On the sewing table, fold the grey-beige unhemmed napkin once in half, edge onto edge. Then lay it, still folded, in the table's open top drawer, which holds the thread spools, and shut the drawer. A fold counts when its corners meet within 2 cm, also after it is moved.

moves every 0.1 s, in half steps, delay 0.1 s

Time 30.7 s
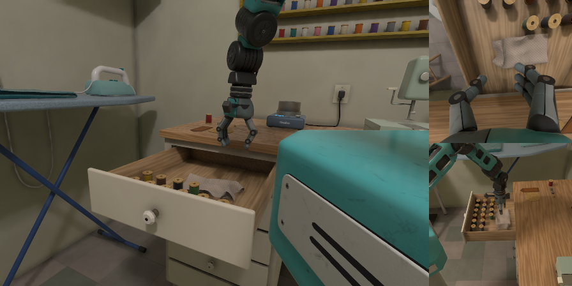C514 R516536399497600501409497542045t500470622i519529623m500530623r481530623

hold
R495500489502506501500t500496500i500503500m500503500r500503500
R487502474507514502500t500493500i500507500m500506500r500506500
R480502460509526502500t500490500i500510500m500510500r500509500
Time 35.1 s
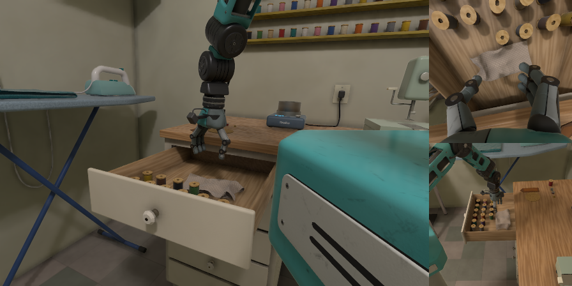C514 R498544401497600506415494552060t500461622i519536623m500536623r481536623

R495584536493482498500
R490582517
R491568504
R494550501502500501500
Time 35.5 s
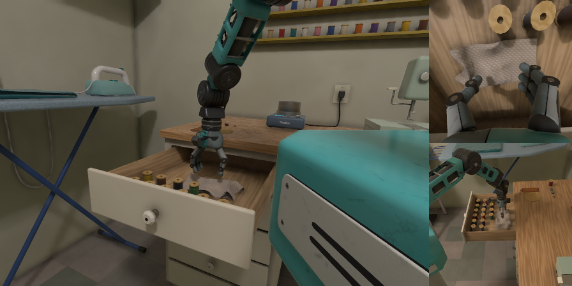C514 R497562408498600500409498541060t500462622i519537623m500536623r481537623

R496536501
R498530500
R498528500
R498524500
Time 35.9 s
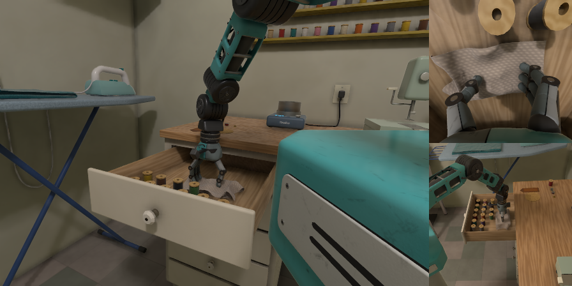C514 R497570408498600501409497541060t500462622i519537623m500537623r481537623

R489512505
R478506510
R472506511t500502500
R470506512
